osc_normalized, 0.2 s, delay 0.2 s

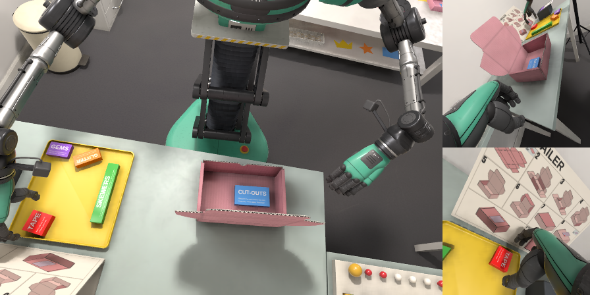R 583 -476 839, 0 0 -100, 97 -22 0, 77, tips 15 0 124, 24 93 125, 6 92 125, -10 40 66, -22 39 59. L 417 296 850, 10 -10 -99, -64 76 -14, 26, tips 15 -26 125, 21 -68 125, 4 -67 126, -12 -67 121, -27 -70 109. Base. Camera 680 -75 1524, -43 7 -90, -6 99 10

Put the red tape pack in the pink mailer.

[0.000, 0.000, 0.000, 0.000, 0.000, 0.000, -0.61, 0.000, 0.000, 0.000, 0.000, 0.000, 0.000, 0.000, 0.000, 0.000, 0.000, 0.000, 0.000, 0.000, 0.000, 0.000, 0.000, 0.000, 0.000, 0.000, 0.000, 0.000, 0.46, 0.000, 0.000, 0.000, 0.000, 0.000, 0.000, 0.000, 0.000, 0.000, 0.000, 0.000, 0.000, 0.000, 0.000, 0.000, 0.000, 0.000, 0.000]
